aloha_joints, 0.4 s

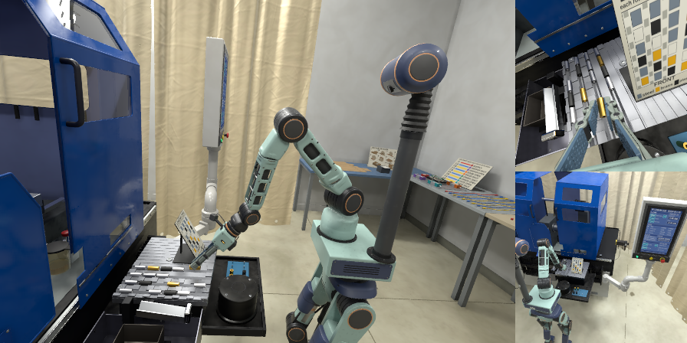R joints -23 40 -19 132 -12 -32 30, 551 49 910, 65 5 -76, -3 -99 -10, 17. Torso joints 428. Base. Camera 375 886 1514, -2 -96 -26, -100 0 9
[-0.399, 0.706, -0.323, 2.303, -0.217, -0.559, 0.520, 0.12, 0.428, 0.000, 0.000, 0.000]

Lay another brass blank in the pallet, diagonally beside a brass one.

[-0.475, 0.854, -0.365, 2.265, -0.122, -0.730, 0.417, 0.00, 0.428, 0.000, 0.000, 0.000]
